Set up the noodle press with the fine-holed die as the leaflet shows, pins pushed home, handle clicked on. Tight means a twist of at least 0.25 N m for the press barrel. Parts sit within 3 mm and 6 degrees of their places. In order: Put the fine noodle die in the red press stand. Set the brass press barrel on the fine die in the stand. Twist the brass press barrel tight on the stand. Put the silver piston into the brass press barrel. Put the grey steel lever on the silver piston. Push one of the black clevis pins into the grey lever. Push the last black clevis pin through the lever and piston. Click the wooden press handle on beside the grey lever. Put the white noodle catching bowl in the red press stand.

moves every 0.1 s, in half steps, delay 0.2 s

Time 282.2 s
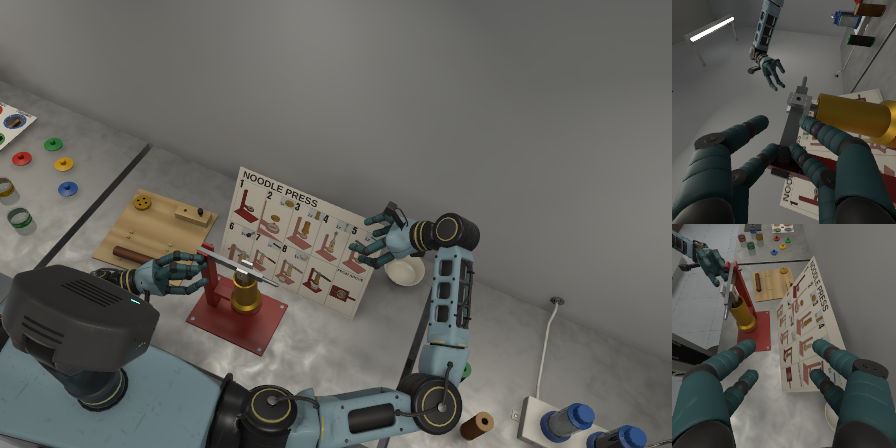C556 R548723392437571533546500589058t519463631i519537631m481538631r481463631e568710304 L458750383596478517524597489031t519524631i519476631m481487633r481513634e340752334

Lm500493499
Lm500490500r500506500
L497498503m500486502r500502501
Lm500483503r500500501
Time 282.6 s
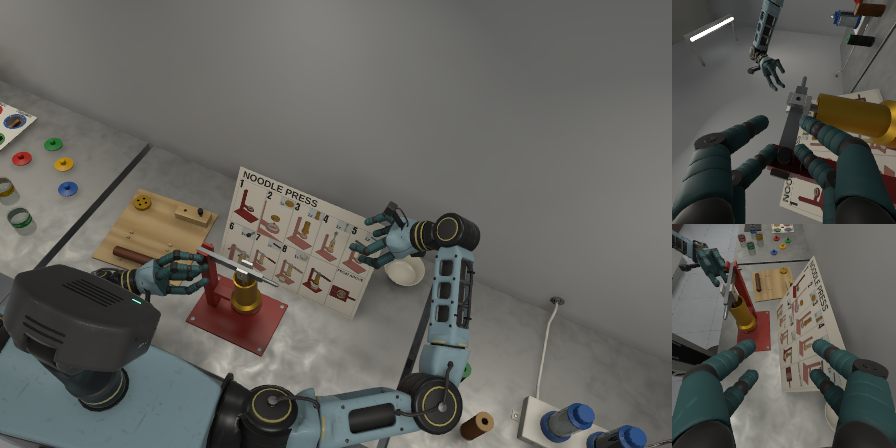C556 R548723392437571533546500589058t519463631i519537631m481538631r481463631e568710304 L458750383596478517524597489031t519524631i519476631m481485631r481521633e340752335

Lm500486503r500497501
Lm500499501r500495501
Lm500506500r500494501
Lm500508500r500492500
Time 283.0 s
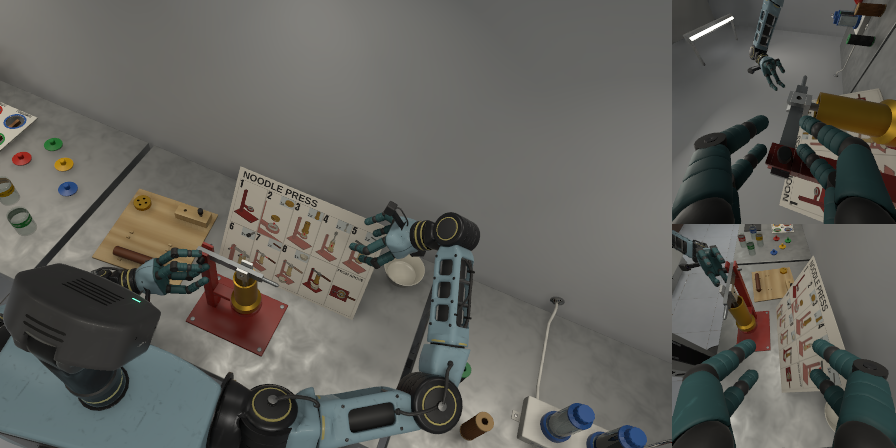C556 R548723392437571533546500589058t519463631i519537631m481538631r481463631e568710304 L458750383596479518523597489031t519524631i519476631m481470633r481522634e340752335

Lr500492499
Lr500493498
Lr500496498
Lr500501498
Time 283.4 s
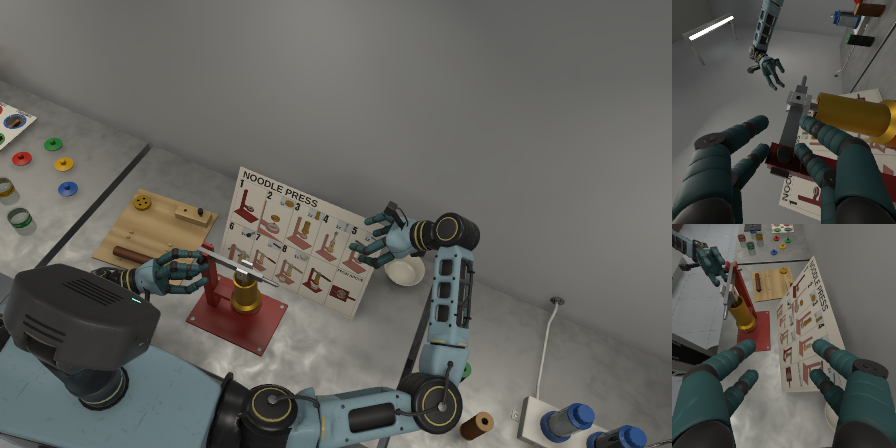C556 R548723392437571533546500589058t519463631i519537631m481538631r481463631e568710304 L458750383596479518523597489031t519524631i519476631m481478634r481518635e340752335

L497500499m500498497r500506496
L489500490r500507496
L479502477497500499500r500507496
L464504459490496498500
L453508453479490496500r500501500
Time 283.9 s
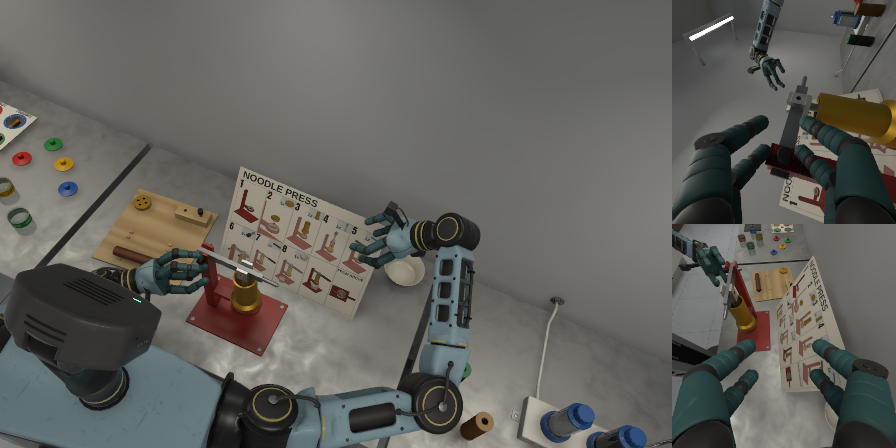C556 R549723392437571533546500589058t519463631i519537631m481538631r481463631e568710304 L457750383596479518523597489031t519524631i519476631m481476631r481523631e339752333

L448514467462482493500r500499501
L449520494448474491500
L453528532440468488500
L457532565435466488500
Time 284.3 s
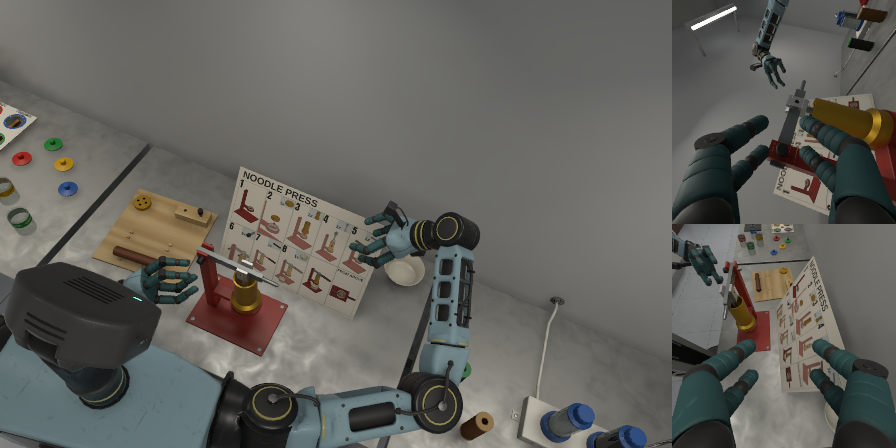C556 R548723392437571533546500589058t519463631i519537631m481538631r481463631e568710303 L450752377594480526526594477031t519524631i519476631m481476631r481525630e334749322

L460538592435466488500
L464540610438466489500
L469542621442466489500
L474542628445468490500
